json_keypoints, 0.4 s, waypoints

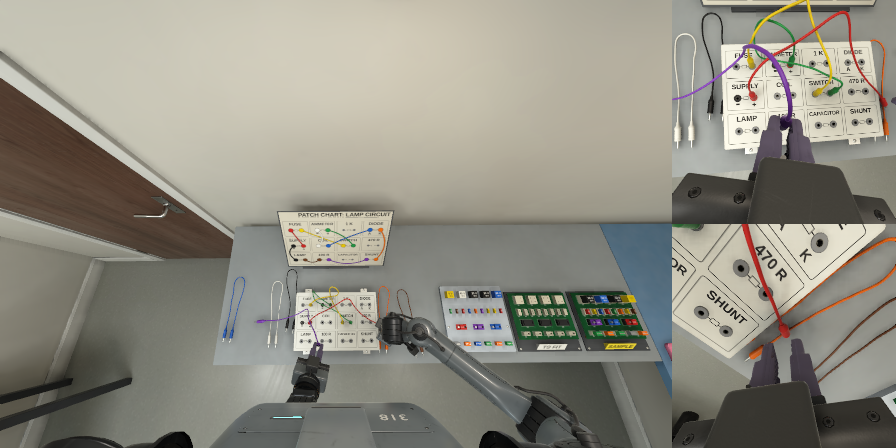R 153 -189 83, -5 -9 -99, 86 -51 0, 17. L 102 59 196, 54 -12 -83, -23 -97 -1, 10. Base. Head 0 69. Camera 216 0 1017, 36 0 -93, 0 -100 0
{"right": {"points": [159.6, -177.9, 202.6, 137.4, -179.3, 83.3, 169.3, -198.3, 83.3]}, "left": {"points": [37.1, 73.5, 296.4, 98.3, 44.6, 196.2, 105.1, 73.9, 196.4]}, "base": [0.0, 0.0, 0.000], "head": [-0.001, 1.200]}

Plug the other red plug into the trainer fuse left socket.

{"right": {"points": [159.2, -177.7, 203.0, 137.0, -179.1, 83.7, 169.0, -197.8, 83.7]}, "left": {"points": [19.0, 45.5, 201.9, 92.8, 16.1, 111.4, 97.8, 35.6, 111.4]}}
